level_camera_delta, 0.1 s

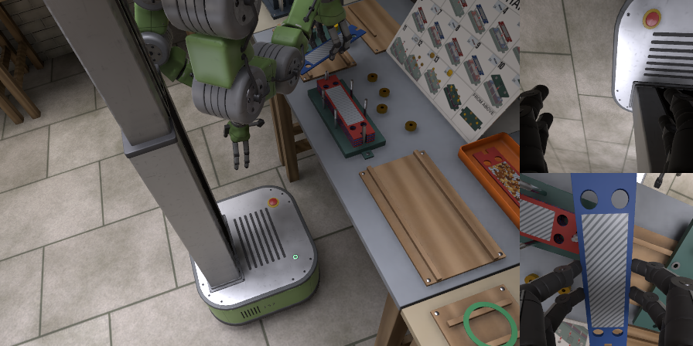R 84 691 948, 1 100 1, -62 0 79, 50, tips 19 -33 146, 18 33 146, -18 33 146, -18 -33 146. L -251 1076 953, -27 96 4, 28 12 -95, 126, tips 18 74 147, 18 -74 147, -18 -74 147, -18 74 147. Base. Camera 1601, -12 78 61, 99 15 0

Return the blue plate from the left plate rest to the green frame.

R508497441499452500485t500517495i500475493m500475493r500524493 L500500500500500500500 B500500500
